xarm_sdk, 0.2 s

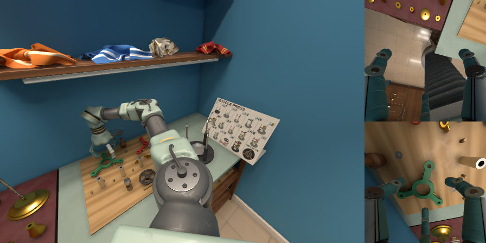R 495 -550 99, -1 1 -100, 3 100 1, 92, tips 0 -54 147, 46 27 147, -47 27 147. L 452 -29 324, 0 0 -100, 0 -100 0, 142, tips 0 82 147, 71 -41 147, -71 -41 147. Base. Head -84 32. Camera 36 -92 625, 9 -84 -53, -99 -10 0
right.set_servo_cartesian([495.2, -550.4, 98.7, 179.7, -0.4, 178.1])
right.set_gripper_position(548)
right.move_thumb(0.0, -53.9, 146.8)
right.move_index(46.4, 26.8, 146.8)
right.move_middle(-46.7, 27.1, 146.8)
left.set_servo_cartesian([452.0, -28.6, 324.1, -179.9, 0.2, 0.1])
left.set_gripper_position(850)
left.move_thumb(0.0, 82.0, 146.6)
left.move_index(71.1, -41.0, 146.5)
left.move_middle(-71.1, -41.0, 146.5)
base.move(0.0, 0.0, 0.0)
head.move(-84.0, 32.1)

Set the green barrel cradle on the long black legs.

right.set_servo_cartesian([524.0, -541.7, 73.7, 180.1, 0.1, 177.0])
right.set_gripper_position(549)
right.move_thumb(0.0, -54.1, 146.8)
right.move_index(46.8, 26.9, 146.8)
right.move_middle(-47.0, 27.3, 146.8)
left.set_servo_cartesian([452.0, -28.8, 325.0, -179.9, 0.1, 0.1])
